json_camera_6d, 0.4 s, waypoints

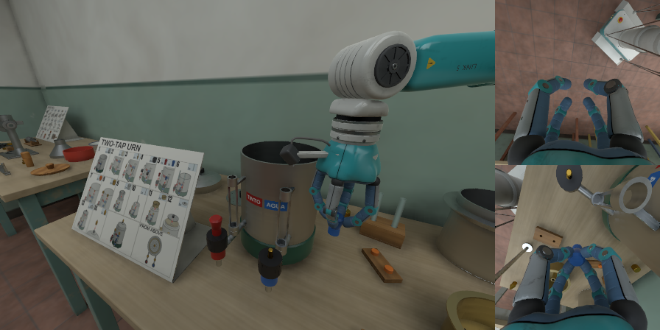R 146 84 303, 0 94 35, 67 -26 69, 16, tips 0 -16 122, 15 0 122, 0 13 122, -15 0 122. L -446 72 -9, 1 94 35, 91 -16 39, 30, tips 0 22 123, 22 0 123, 0 -22 123, -22 0 123. Base. Camera 396, 0 -93 -35
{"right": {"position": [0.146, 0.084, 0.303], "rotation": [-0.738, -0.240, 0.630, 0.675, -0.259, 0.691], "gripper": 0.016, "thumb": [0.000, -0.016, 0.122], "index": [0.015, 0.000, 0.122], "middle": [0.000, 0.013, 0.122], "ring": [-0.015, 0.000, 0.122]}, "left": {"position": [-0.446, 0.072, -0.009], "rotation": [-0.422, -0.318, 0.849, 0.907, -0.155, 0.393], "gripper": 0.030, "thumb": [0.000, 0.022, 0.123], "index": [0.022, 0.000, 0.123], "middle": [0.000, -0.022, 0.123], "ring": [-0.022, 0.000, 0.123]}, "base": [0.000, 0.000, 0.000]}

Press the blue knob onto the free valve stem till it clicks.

{"right": {"position": [0.101, 0.043, 0.276], "rotation": [-0.477, -0.301, 0.826, 0.879, -0.168, 0.447], "gripper": 0.002, "thumb": [0.000, 0.010, 0.103], "index": [-0.022, 0.000, 0.091], "middle": [0.000, -0.024, 0.089], "ring": [0.022, 0.000, 0.091]}, "left": {"position": [-0.446, 0.072, -0.009], "rotation": [-0.422, -0.318, 0.849, 0.907, -0.156, 0.392], "gripper": 0.030, "thumb": [0.000, 0.022, 0.123], "index": [0.022, 0.000, 0.123], "middle": [0.000, -0.022, 0.123], "ring": [-0.022, 0.000, 0.123]}, "base": [0.000, 0.000, 0.000]}
